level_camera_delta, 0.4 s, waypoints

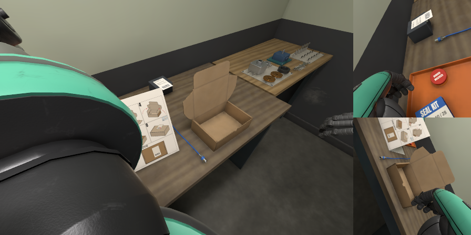R 488 366 256, 10 94 32, -87 -8 48, 88, tips 15 -4 124, 21 98 126, 4 98 125, -12 99 122, -28 99 105. L -409 495 577, -1 100 0, -48 0 -88, 72, tips 15 -4 124, 21 -91 126, 4 -90 125, -13 -92 122, -27 -92 108. Base. Head 46 46. Camera 613, 0 72 69, 100 1 0

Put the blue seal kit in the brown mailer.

R500500500500500500501t500500500m500501500r500500500l500500501 L501594501500501500498i500502500m500500500r500502500l500500500 B500500500
